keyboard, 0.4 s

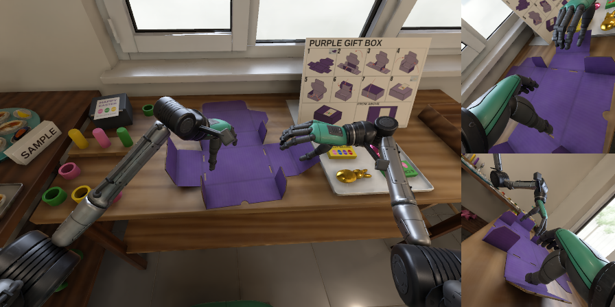R 190 434 386, -61 78 11, -79 -62 1, 73, tips 15 3 125, 21 91 125, 4 91 125, -13 92 122, -28 93 108. L -18 424 371, 8 100 -2, -53 2 -85, 92, tips 15 7 125, 21 -100 125, 4 -100 125, -13 -101 122, -28 -100 104. Base. Head -3 40. Camera 501, 1 75 66, 100 -1 0

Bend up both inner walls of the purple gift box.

R> f1 s1 x1 L> d1 f46 e2 j2 x1
